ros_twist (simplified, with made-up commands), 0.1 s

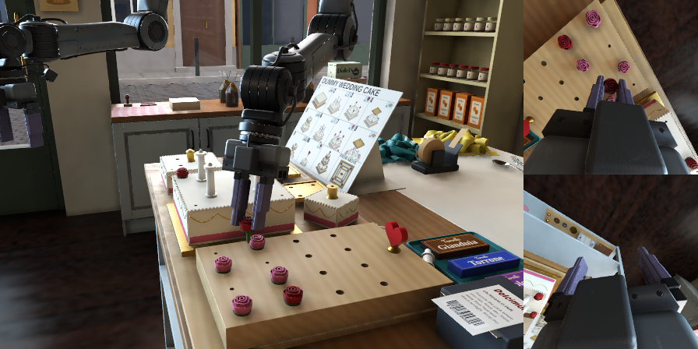R 508 -332 946, 0 0 -100, 0 -100 0, 94. L 538 268 891, 30 1 -95, 2 -100 0, 26. Base. Camera 1091 589 1182, -84 -45 -32, -47 88 0

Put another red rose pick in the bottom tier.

right_twist: {linear: {x: 0.000, y: 0.000, z: 0.000}, angular: {x: 0.00, y: 0.00, z: 0.00}}
right_gripper: {position: 0.094}
left_twist: {linear: {x: -0.226, y: -0.042, z: 0.050}, angular: {x: 0.00, y: 0.00, z: 0.00}}
left_gripper: {position: 0.000}
cmd_vel: {linear: {x: 0.000, y: 0.000}, angular: {z: 0.00}}
